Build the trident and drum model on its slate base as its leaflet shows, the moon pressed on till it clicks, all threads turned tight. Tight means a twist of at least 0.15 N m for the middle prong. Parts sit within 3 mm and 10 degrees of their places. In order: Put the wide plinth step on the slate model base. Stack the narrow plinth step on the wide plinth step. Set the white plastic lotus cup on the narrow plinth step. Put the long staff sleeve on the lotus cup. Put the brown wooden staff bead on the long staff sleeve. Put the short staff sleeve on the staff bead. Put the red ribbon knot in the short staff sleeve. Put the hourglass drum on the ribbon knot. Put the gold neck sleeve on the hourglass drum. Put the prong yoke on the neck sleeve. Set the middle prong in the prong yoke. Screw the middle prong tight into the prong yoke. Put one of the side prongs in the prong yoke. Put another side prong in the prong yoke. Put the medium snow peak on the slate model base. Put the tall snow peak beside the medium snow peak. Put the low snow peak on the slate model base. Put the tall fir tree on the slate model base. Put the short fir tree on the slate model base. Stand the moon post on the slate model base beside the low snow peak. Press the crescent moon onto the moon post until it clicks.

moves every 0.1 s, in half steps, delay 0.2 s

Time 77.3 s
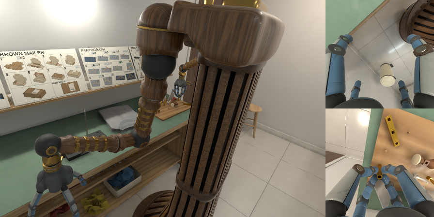C527 R563680693500600500404500473017t500482679i518500680m500519679r481500679e605553614 L407682382500600500558500582195t500610679i610500679m500390679r390500679e482643445

Rt500503498i493500496m500495497r506500496
Rt500506496i489500494m500491494r510500494
Rt500509495i486500492m500488492r513501492
hold
Rt500508496m500489494
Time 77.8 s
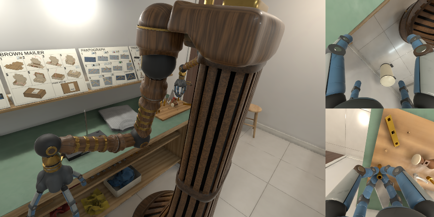C527 R563680693500600500404500473012t500484679i515500679m500516679r484499679e605553614 L407682382500600500558500582195t500610679i610500679m500390679r390500679e482643445

hold
Ri488500493m499489494r512500493
hold
R501488496
R499474496
R492450486
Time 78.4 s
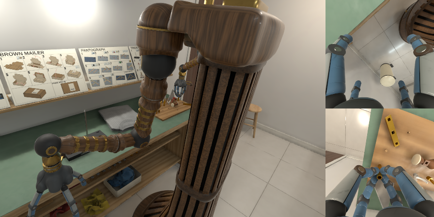C527 R563680693500600500404500473011t500485678i514500679m500515678r484500679e605553614 L407682382500600500558500582195t500610679i610500679m500390679r390500679e482643445

R482430474
R464424451e521432496
R448430429e514426499
R436440417e504434499
R431450412e498440498
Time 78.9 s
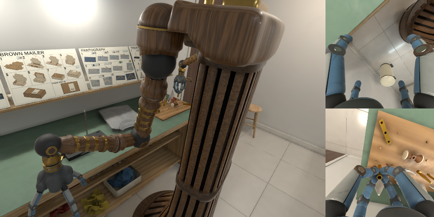C527 R559667687500600501404500473011t500485678i514500679m500515678r484499679e610541614 L407682382500600500558500582195t500610679i610500679m500390679r390500679e482643445

R428456407e490446500
R428462407e483454503
R426466405e479462504
R426466405e475468505
R424468403e466470508
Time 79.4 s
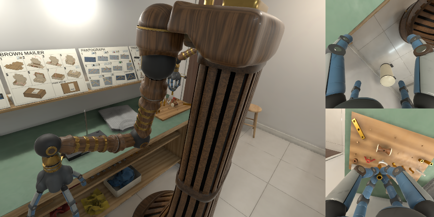C527 R540654664500600501404501473011t500485678i514500679m500515678r484499679e610523613 L407682382500600500558500582195t500610679i610500679m500390679r390500679e482643445

R424468405e460468509
R424470405e455472510
R426472405e451478511
R426472405e449478511
R426472403e459504513
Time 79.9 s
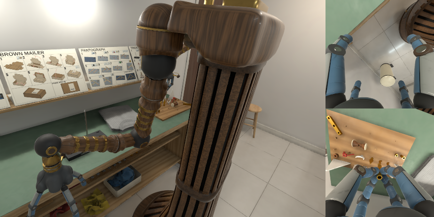C527 R520646638500600501404500473011t500485678i514500679m500515678r484499679e601513614 L407682382500600500558500582195t500610679i610500679m500390679r390500679e482643445

R426470403e461526515
R426472405e450512515
R426472407e430500514
R424472407i488499494m500489494e421496512
R424472405e415496509
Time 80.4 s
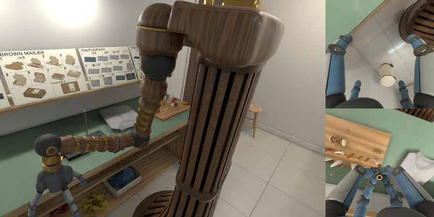C527 R500638613500600501404500473011t500485678i514500679m500515678r484499679e588512618 L407682382500600500558500582195t500610679i610500679m500390679r390500679e483643445

R426472403e411496506
R426472403e410500504
R428474403e403500498
R426474405e399500494
R426472405e397498487
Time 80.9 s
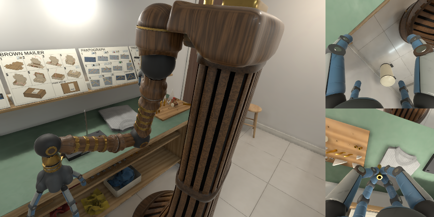C527 R480631587500600501404500473011t500485678i514500679m500515678r484499679e565510619 L407682382500600500558500582195t500610679i610500679m500390679r390500679e483643446

R426472405e397502483
R426474405e396504477
R426474405e396504471
R426474405e395506464
R426472405e399504461
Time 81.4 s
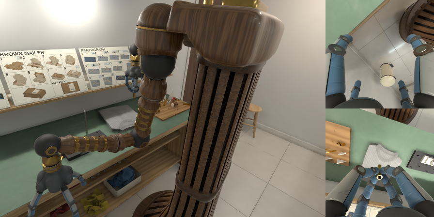C527 R459624562500600501404501474011t500485678i514500679m500515678r484499679e537509615 L407682382500600500558500582195t500610679i610500679m500390679r390500679e483643446

R428474405e402504456
R428476405e406506450
R428474405e409506444
R428474405e410508439
R428476407e413508433
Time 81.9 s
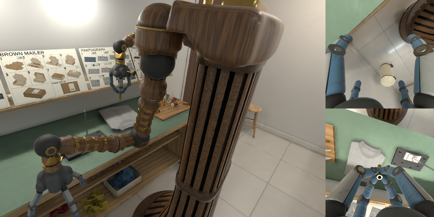C527 R439618536501600500404501473011t500485678i514500679m500515678r484499679e509510602 L407682381500600500558500582195t500610679i610500679m500390679r390500679e483643446

R426478407e417508430
R428480407e420512424
R428484405e425514421
R430488408e430516418
R436492417e439516422
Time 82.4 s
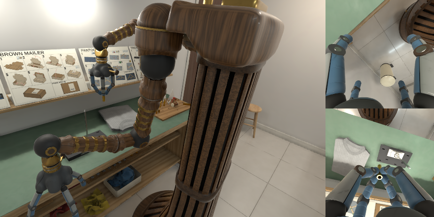C527 R418612510501600500404501473011t500485678i514500679m500515678r484499679e485511583 L407682381500600500558500582195t500610679i610500679m500390679r390500679e483643446

R446498429e452518432
R461502448
R476504467
R489504484
R497500493
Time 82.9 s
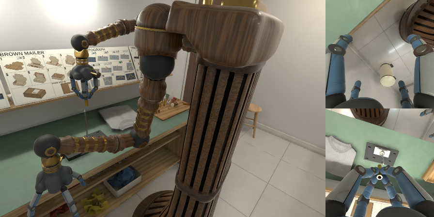C527 R401611488501600501404501473011t500485678i514500679m500515678r484499679e470516563 L407683381500600500558500582195t500610679i610500679m500390679r390500679e483643446

hold
R502498500
hold
hold
Rt499508496i488498493r512501494
